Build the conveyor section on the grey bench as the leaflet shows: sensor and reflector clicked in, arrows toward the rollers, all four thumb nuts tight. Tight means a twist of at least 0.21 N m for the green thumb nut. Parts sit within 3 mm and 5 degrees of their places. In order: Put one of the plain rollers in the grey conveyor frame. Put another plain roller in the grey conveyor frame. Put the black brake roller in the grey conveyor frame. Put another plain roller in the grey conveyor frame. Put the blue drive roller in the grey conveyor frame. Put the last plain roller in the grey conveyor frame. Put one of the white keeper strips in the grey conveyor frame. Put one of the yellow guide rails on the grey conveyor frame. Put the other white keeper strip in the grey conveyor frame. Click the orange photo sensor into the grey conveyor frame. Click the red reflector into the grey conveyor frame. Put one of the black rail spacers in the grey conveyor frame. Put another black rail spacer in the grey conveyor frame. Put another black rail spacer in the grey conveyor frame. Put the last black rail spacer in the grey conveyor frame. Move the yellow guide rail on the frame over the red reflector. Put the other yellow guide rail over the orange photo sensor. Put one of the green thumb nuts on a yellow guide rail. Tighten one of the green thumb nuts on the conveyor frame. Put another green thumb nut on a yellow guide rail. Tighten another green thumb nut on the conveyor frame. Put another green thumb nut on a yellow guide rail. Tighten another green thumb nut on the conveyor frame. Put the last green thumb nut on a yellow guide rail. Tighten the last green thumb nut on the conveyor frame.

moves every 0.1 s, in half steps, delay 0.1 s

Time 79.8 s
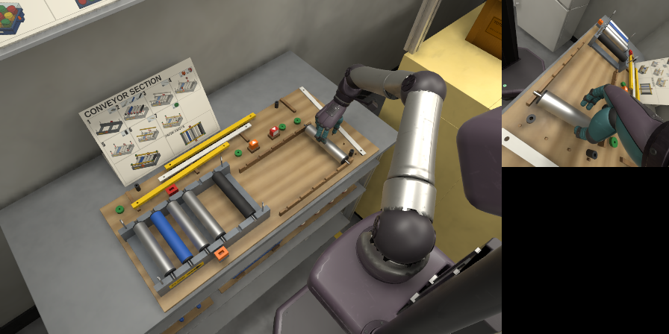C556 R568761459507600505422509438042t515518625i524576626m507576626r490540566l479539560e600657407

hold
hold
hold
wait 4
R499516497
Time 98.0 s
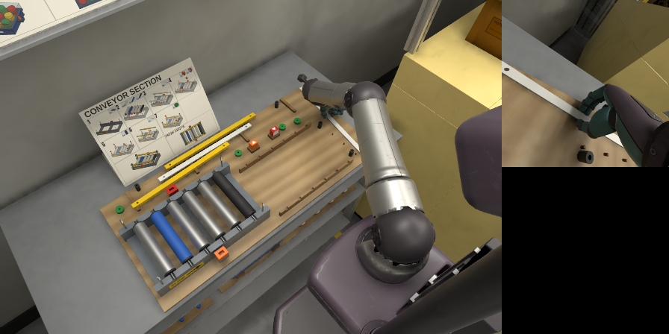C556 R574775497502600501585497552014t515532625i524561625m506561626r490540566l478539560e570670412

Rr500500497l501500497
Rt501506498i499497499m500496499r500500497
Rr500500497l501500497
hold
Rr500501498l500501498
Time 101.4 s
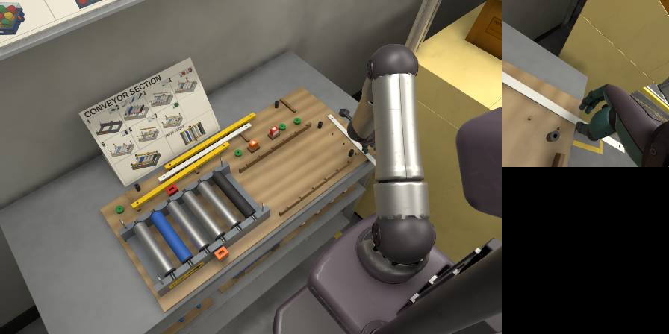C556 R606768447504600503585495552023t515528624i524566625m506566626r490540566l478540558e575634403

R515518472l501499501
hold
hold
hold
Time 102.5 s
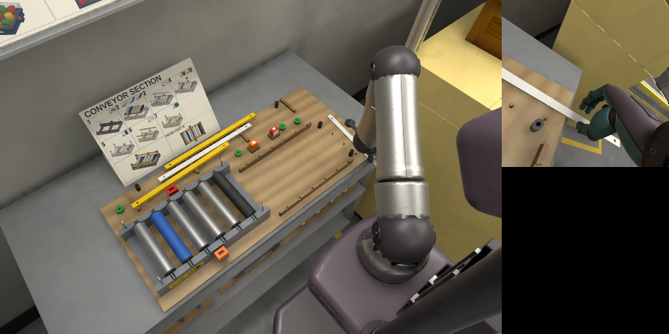C556 R610772441505600503585494552023t515528624i524566625m506566626r490540566l479539559e576636404

R500530500
hold
hold
hold
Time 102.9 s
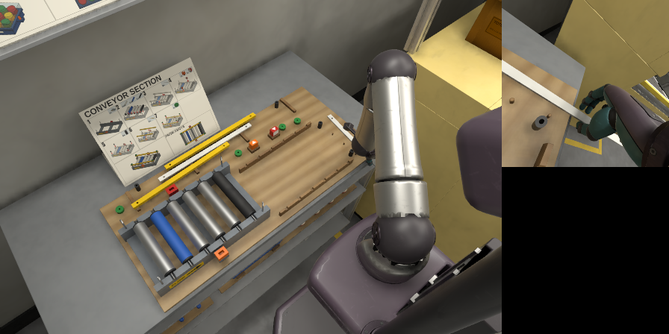C556 R610776441505600503585494553023t515528624i524566625m506566626r490540566l479539559e576640406

Rt500505500i500495500m500495500
hold
R501500498t500505500i500494500m500494500
Rt501500500i500497500m500499500
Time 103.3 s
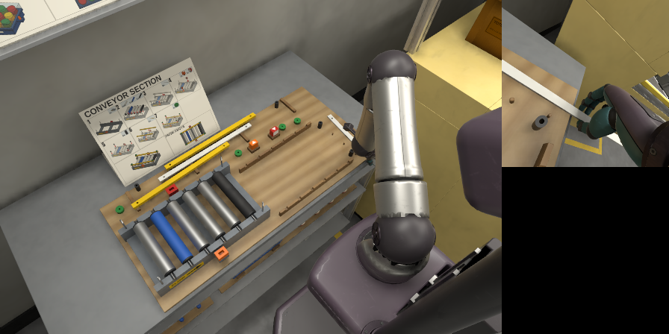C556 R610777441505600503585494553016t515531624i524562626m506562626r490540566l479539559e576641406

Rt501508498i499496499m500496498r500500499l500500499
Rt502517494i498493497m500493496r500500497l500500497
Rt502523491i498490496m500490495
Rt502522492r500500497l501501497
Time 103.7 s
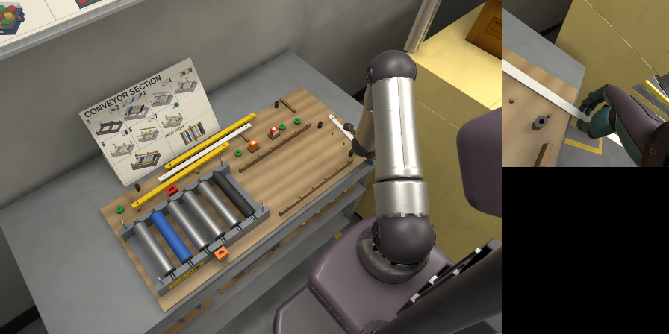C556 R610777441505600503585494553013t515532624i523561625m506560625r490540564l479539557e576641406

Ri498489496m499489495r500500497l501501498
Rl501501498
Rr500500497l500500498
hold
Ri499489496r500501497l500500498
R499496497
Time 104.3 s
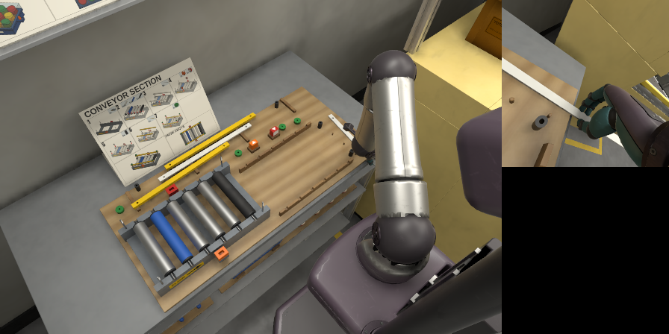C556 R610777442505600503585494553013t515533624i523560625m506560625r490540560l479540554e576641406

R499478497
R501458498r500501498l500501499
R501438498
R501426498
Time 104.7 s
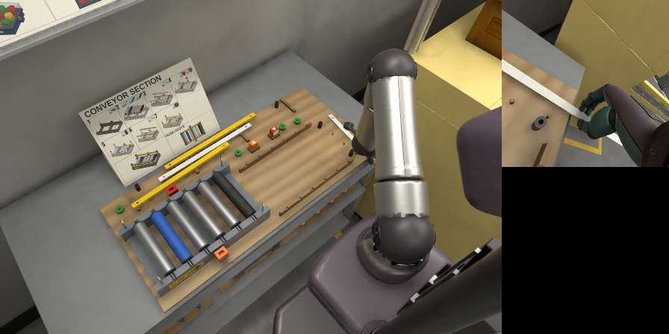C556 R610774442505600503585494553013t515533624i524560625m506560625r490541558l479541552e576639405

R497414497500492500500
R489404495502484501500t502522492m500490496r500501499l500501499
R470392488502472501500
R449386481504464502500
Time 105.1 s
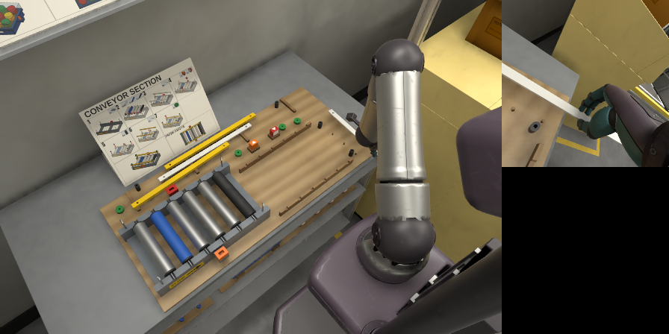C556 R609762442505600503583494555013t515533624i524560625m506560625r490542556l478542551e575628399

R426394475503460503500
R410408470503458503500
R396426468503456503500
R386438465503456503500e492440430
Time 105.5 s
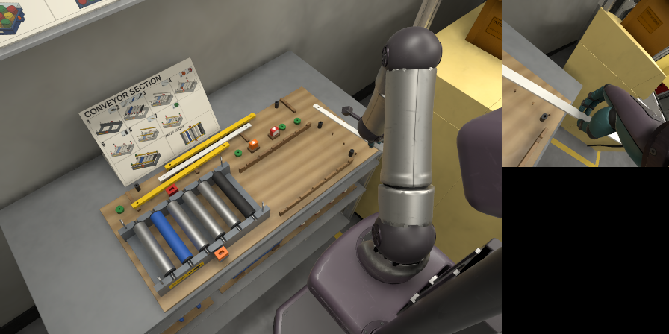C556 R599745439503600505570494571013t515533624i524560625m507560625r490542556l478542551e573612386

R379448462503456503500
R369456460503456503500
R363464457501458503500
R359470457500460504500
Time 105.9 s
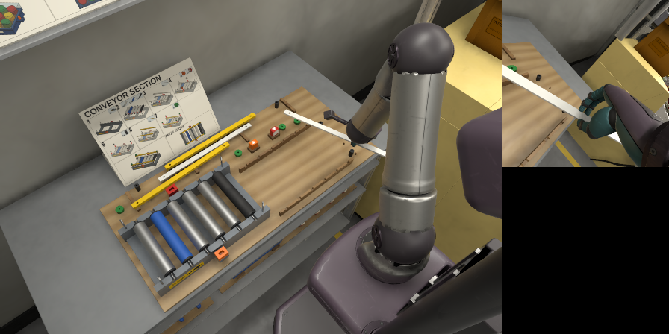C556 R580736433500600507551494586013t515533624i524560625m507560625r490542556l478542551e571603376

R359474457500462504500
R359480457500464504500
R357484457500466504500
R357488457500468504500e462494478
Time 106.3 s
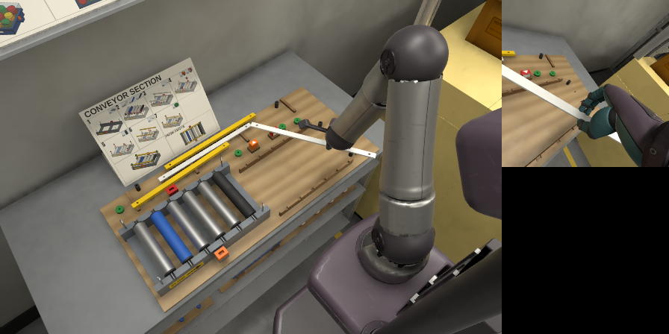C556 R557732427497600507532494595013t515533624i524560625m507560625r490542556l478542551e565599369

R357490457500470504500e462498483
R357492457501472503500e460502486
R357494457501472503500e454506490
R357496457501472503500
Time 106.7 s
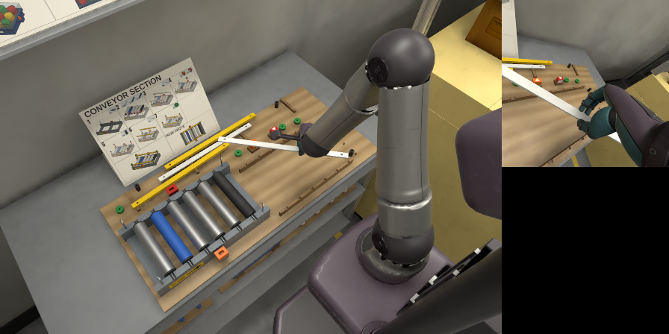C556 R534730420494600507515494599013t515533624i524560625m507560625r490542556l478542551e558599365

R357498457500470504500
R357502457500470504500
R357504457500468504500
R356506458500466504500
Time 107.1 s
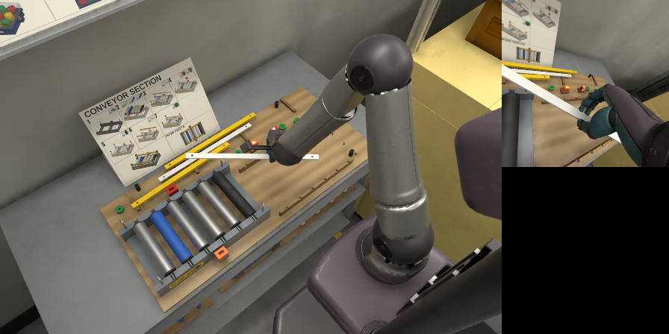C556 R511730414492600506499494600013t515533624i524560625m507560625r490542556l478542551e550600364

R359512457498462504500
R361516458498460504500
R364522460498458505500
R370526462499456506500
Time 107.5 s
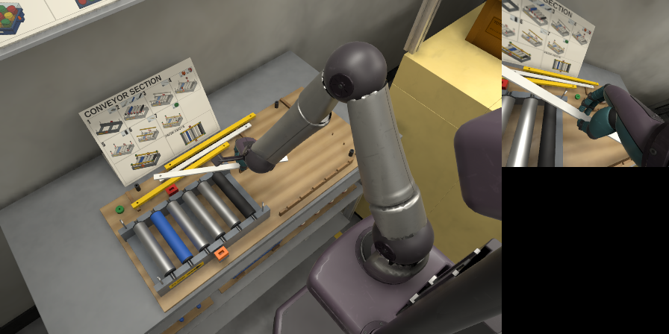C556 R488732407490599504480494598013t515533624i524560625m507560625r490542556l478542551e541605365

R382534466499456506500
R393540469499458506500e458556538
R405558472498458505500e460568550
R420570477498460505500e463578558
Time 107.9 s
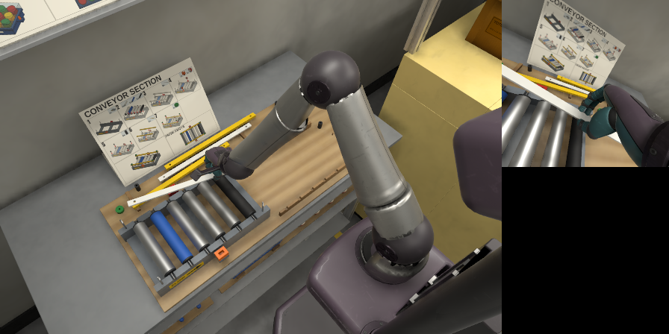C556 R467737401487599500457494590013t515533624i524560625m507560625r490542556l478542551e533612369

R444570483498468504500e473574558
R468558492498476504500e486562551
R488536497
R498518499
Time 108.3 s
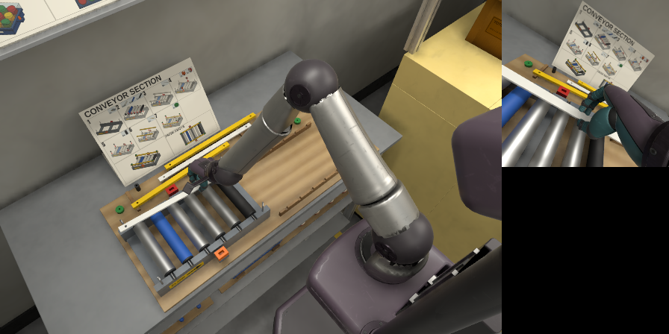C556 R456748398486599496441494580013t515533624i524560625m507560625r490542556l478542551e528623377

hold
R503502499
R503502499
R502508501503500499500
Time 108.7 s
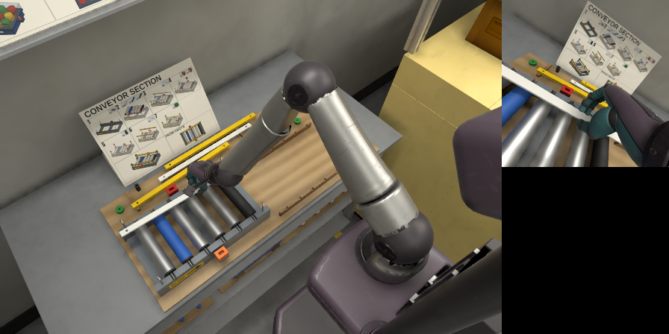C556 R456751398485599496439494579013t515533624i524560625m507560625r490542556l478542551e528625379

R501520498509500491500
R499532497515500482500
R500538496515498481500
R502534496512500483500
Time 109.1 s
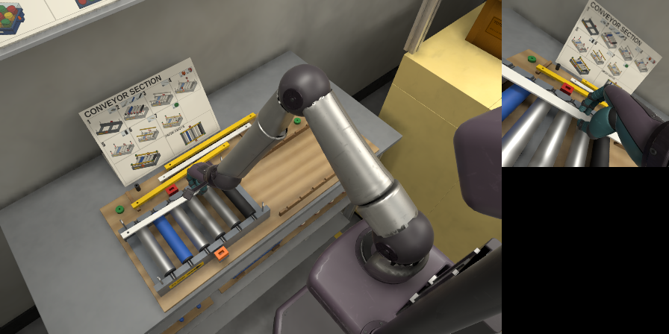C556 R456753398489599499438494579013t515533624i524560625m507560625r490542556l478542551e524627377

R503522499509500491500
hold
hold
hold
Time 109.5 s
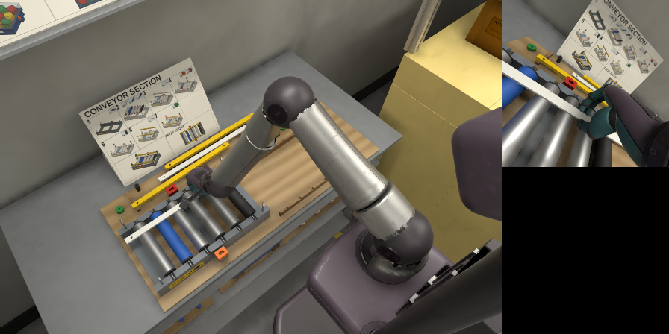C556 R456758398496600505438494578013t515533624i524560625m507560625r490542556l478542551e518630373

hold
hold
hold
R504500502
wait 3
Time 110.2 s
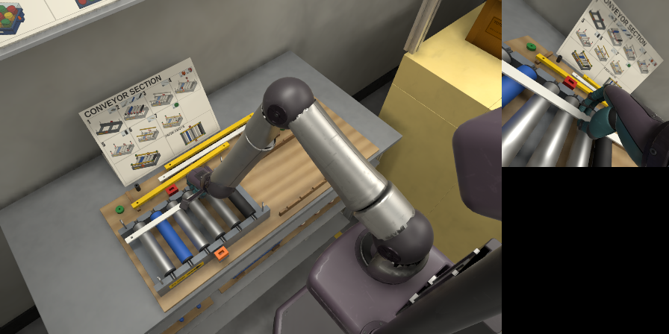C556 R456758398496600505438494578013t515533624i524560625m507560625r490542556l478542551e518630373

R504498500t501511496i499495498m499495498
R504496500t500499500i500499500m500499500
R503484499t500498500i500502500m500502500
R499474497t500496500i500504500m500504500
R488472488t500496500i500506500m500507500r500499502l500499501
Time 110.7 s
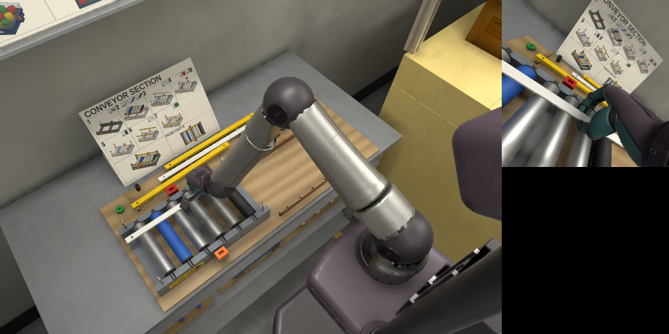C556 R456758398496600505438494578016t515530624i524561625m507561625r490542556l478542551e518630373

R476480476i500505500r500497503l501497503
R459488464m500503500r500498506l501498506
R447494456l501498505
R449496457r500500503l500500502
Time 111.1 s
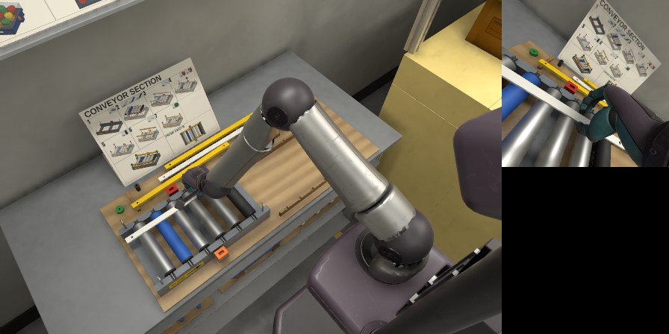C556 R452755395496600505438494578026t515527624i524567625m507568625r490540559l479540554e517627369

R459498464r500500502l500500502
R476498476r500500502l500500502
Rr500500502
Rr500500502l500500502
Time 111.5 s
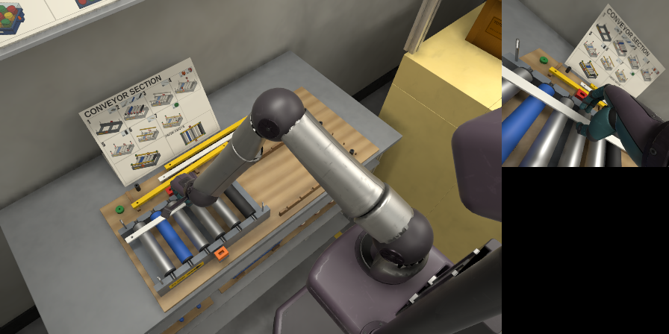C556 R445754389496600505438494578026t515526624i524567625m507568625r490540563l478539558e512629365

Rr500500502
hold
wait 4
R503506499
R503516499
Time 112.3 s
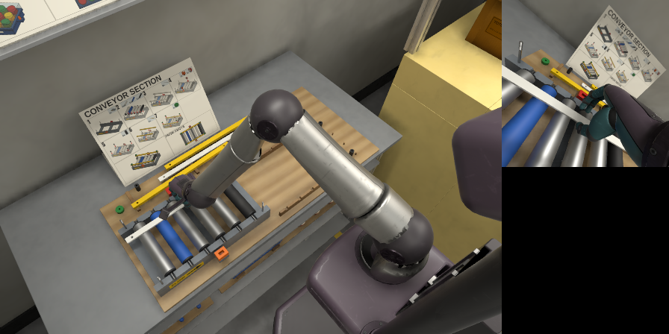C556 R444754388496600505438494578026t515526624i524567625m507568625r490540566l478539559e512629364

R503522499
R504522502
hold
hold
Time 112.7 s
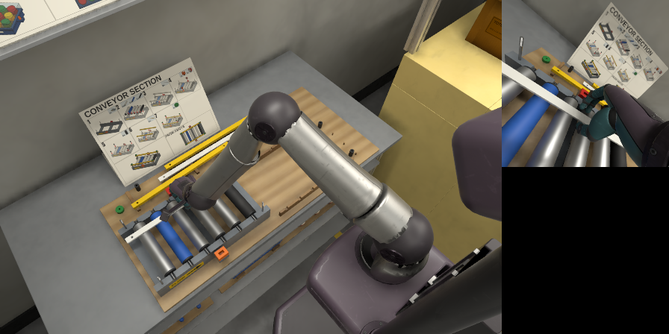C556 R444757388496600505438494578026t515526624i524567625m507568625r490540566l478539559e511631365

R503500499499500502500
Rt500505500i500495500m500495500
Rt500510500i500491500
Rt500504500i500495500m500495500
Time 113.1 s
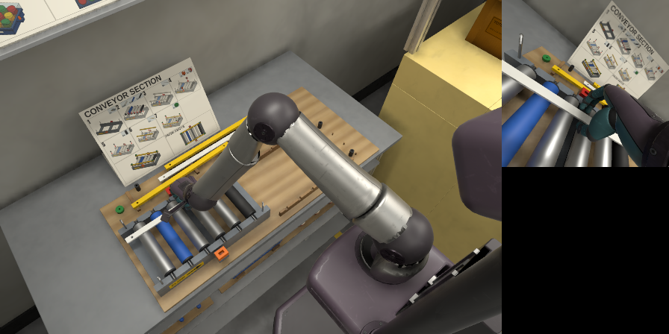C556 R444758389496600505438494578025t515527624i524566625m507567625r490540566l478539559e511632365

Rt500504500i500495500m500495500
Rt500501500i500498500m500499500
Rt501510497i499495498m499497498r500501499l501500499
Rt502519493i498491496m499493496r500500497l501500497
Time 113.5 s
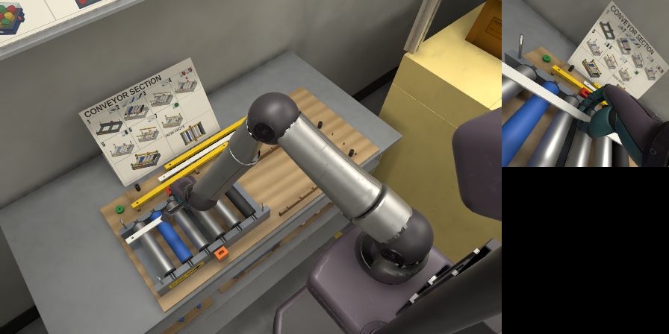C556 R444758388496600505438494578016t515531625i524561626m507562626r490540566l478539559e511632365

Rt503524491i498489496m499490495
Rt503522492r500500497
Ri498488496r500500497l500500498
Rl501500498
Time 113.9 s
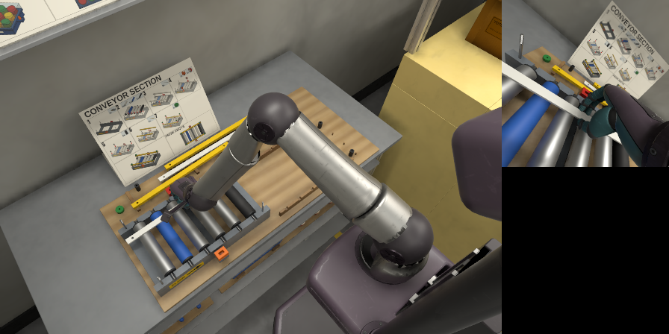C556 R444758388496600505438494578013t515534624i524561625m506562625r490540562l479539557e511632365

Rr500500497l501501498
Rr500500497l500501498
hold
Rr499501498l500500498
R502496501
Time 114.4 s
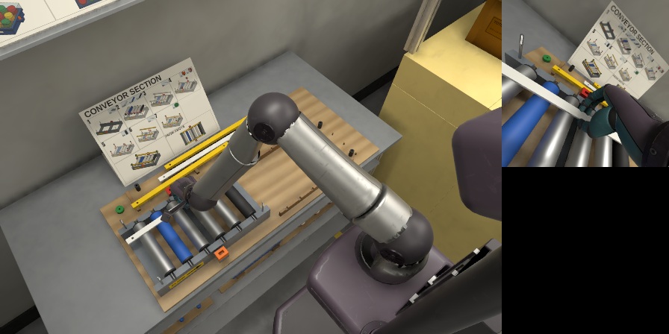C556 R444758388496600505438494578013t515533624i524561625m506561625r490540558l479540553e511632365

R503484499r500501498l500501498
R502466501
R499448506e520466494
R493434515t502521492r499502499
R480426528
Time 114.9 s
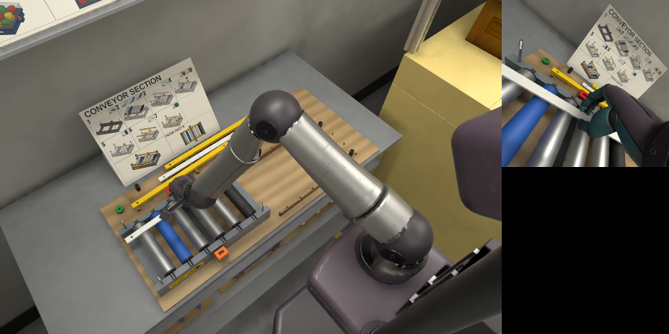C556 R444754389496600505438494578013t515533624i524561625m506561625r491541556l478541551e512629365

R468424540
R465436543
R470454541
R480484528
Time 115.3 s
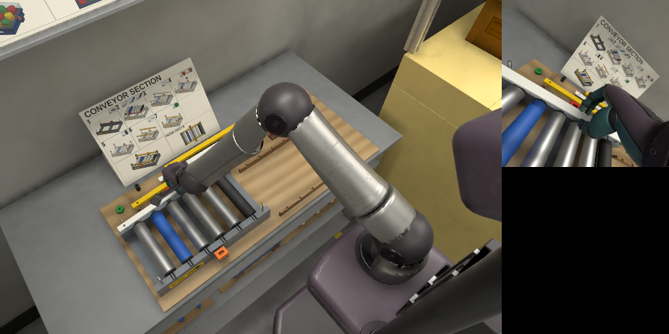C556 R440743394496600505438494578013t514533624i524561625m506561625r490543556l478541551e516624364

R490506517500500500500
hold
R499508502
hold
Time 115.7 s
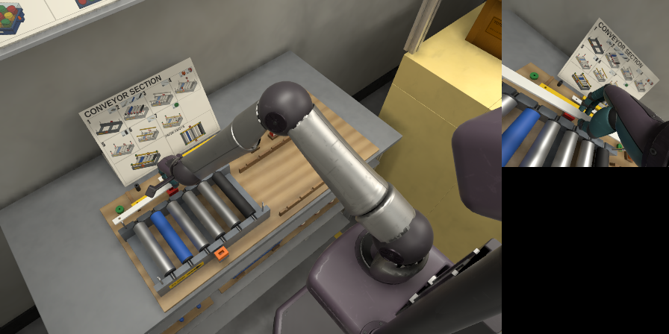C556 R437743398496600505438494578013t514533624i524561625m506561625r490543556l478541551e515625365

hold
hold
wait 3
R505506498499504497500
R506512496497506497500
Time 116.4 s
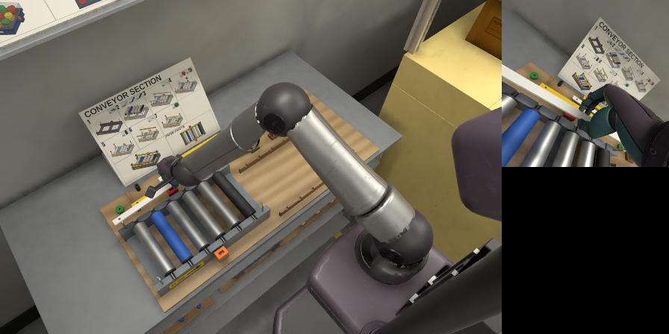C556 R436743398496600505438494578013t514533624i524561625m506561625r490543556l478541551e515626365

R506516496497506497500
R505516498
R502512501499502497500
R500508504
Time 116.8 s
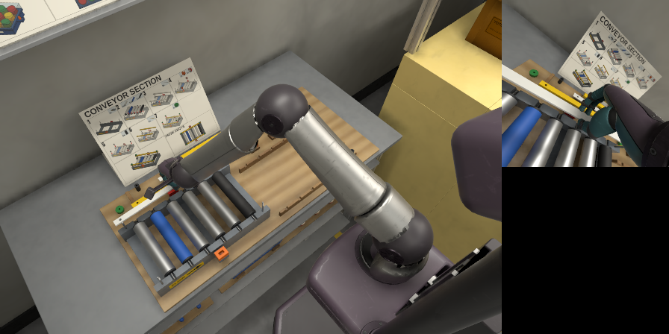C556 R437745397498600504440496580013t514533624i524561625m506561625r490543556l478541551e514627366

R498504505
R499504506
R500504504499500502500
R503504499
